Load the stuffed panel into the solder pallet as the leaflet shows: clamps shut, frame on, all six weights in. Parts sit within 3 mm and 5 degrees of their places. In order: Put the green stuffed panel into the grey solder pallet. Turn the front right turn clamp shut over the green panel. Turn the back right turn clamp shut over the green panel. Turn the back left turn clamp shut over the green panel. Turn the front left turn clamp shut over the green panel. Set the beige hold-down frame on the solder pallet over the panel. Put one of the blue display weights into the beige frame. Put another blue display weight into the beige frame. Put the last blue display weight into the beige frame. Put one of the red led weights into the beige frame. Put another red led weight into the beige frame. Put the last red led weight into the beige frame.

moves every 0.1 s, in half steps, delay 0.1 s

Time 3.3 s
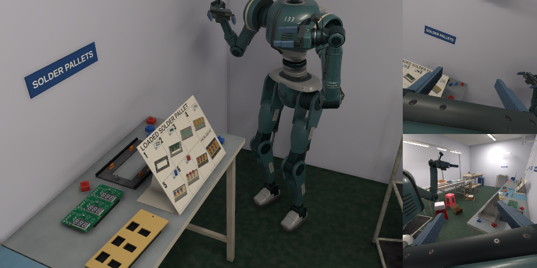C533 R521655746511506401403478487110e547718815 L567633622405507530529490595110e628702621

B505510499
B506513499
B508517499
B509520499
B511523499
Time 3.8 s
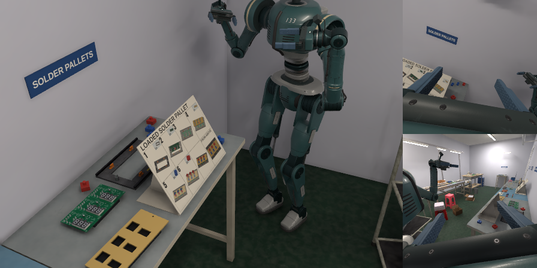C533 R522655741511506401403478488110e548718809 L568633617405507530529490595110e629702615

B512526498
B513528498
B514531498
B516533498
B517535498
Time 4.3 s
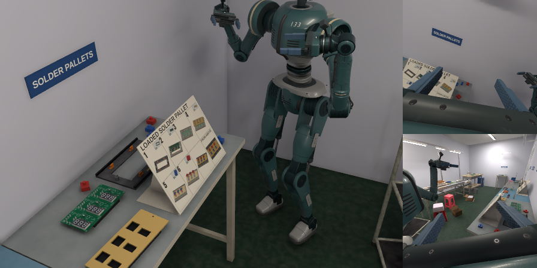C533 R525655725511506401403478488110e552718794 L570633601405507530530490595110e631702599

B517536498
B518538498
B518539497
B519540497
B518539498
